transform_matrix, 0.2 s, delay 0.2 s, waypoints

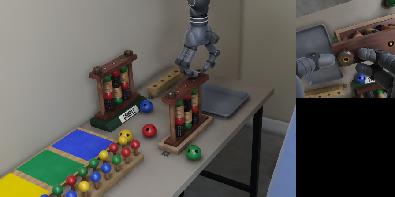R 612 -165 206, 1 0 -100, 19 98 0, 39, tips 0 -31 158, 15 31 159, -15 30 160. Base. Camera -247 945 840, 63 -62 -46, -73 -68 -7
matrix: -0.982 0.190 0.009 0.612 0.190 0.982 0.002 -0.165 -0.009 0.004 -1.000 0.206; gripper: 0.039; thumb: 0.000 -0.031 0.158; index: 0.015 0.031 0.159; middle: -0.015 0.030 0.160
base: 0.000 0.000 0.000

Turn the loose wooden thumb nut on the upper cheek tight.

matrix: -1.000 0.017 0.008 0.612 0.017 1.000 0.005 -0.164 -0.008 0.005 -1.000 0.207; gripper: 0.038; thumb: 0.000 -0.030 0.158; index: 0.015 0.029 0.160; middle: -0.015 0.029 0.160
base: -0.001 0.001 0.001
